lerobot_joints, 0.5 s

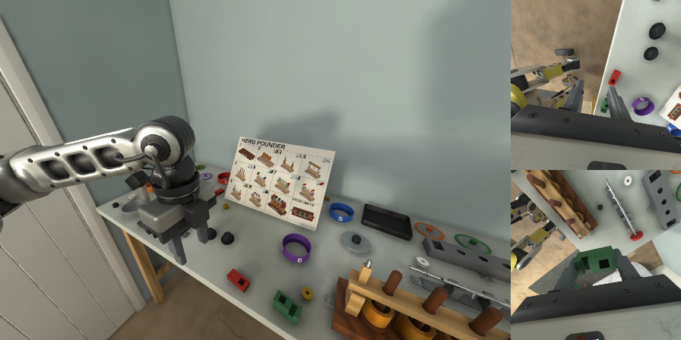R joints 140 72 -113 102 -70 111 -21, 365 -381 302, 0 0 -100, 78 -63 0, 61. L joints 94 58 -75 130 -76 102 -32, 319 200 201, 0 0 -100, 96 -27 0, 43. Torso joints 372. Base. Camera 129 24 476, 87 23 -44, 26 -97 0
{"right_j1.pos": 139.8, "right_j2.pos": 72.4, "right_j3.pos": -113.3, "right_j4.pos": 102.5, "right_j5.pos": -70.5, "right_j6.pos": 110.7, "right_j7.pos": -20.6, "right_grip.pos": 56, "left_j1.pos": 94.1, "left_j2.pos": 57.9, "left_j3.pos": -75.2, "left_j4.pos": 130.1, "left_j5.pos": -76.2, "left_j6.pos": 102.3, "left_j7.pos": -31.6, "left_grip.pos": 39, "t1.pos": 371.7, "forward.pos": 0.0, "left.pos": 0.0, "turn_left.pos": 0.0}

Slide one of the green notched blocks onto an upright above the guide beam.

{"right_j1.pos": 136.6, "right_j2.pos": 76.5, "right_j3.pos": -112.9, "right_j4.pos": 115.0, "right_j5.pos": -70.9, "right_j6.pos": 106.0, "right_j7.pos": -25.4, "right_grip.pos": 47, "left_j1.pos": 94.1, "left_j2.pos": 57.9, "left_j3.pos": -75.2, "left_j4.pos": 130.1, "left_j5.pos": -76.2, "left_j6.pos": 102.3, "left_j7.pos": -31.6, "left_grip.pos": 39, "t1.pos": 371.7, "forward.pos": 0.0, "left.pos": 0.0, "turn_left.pos": 0.0}
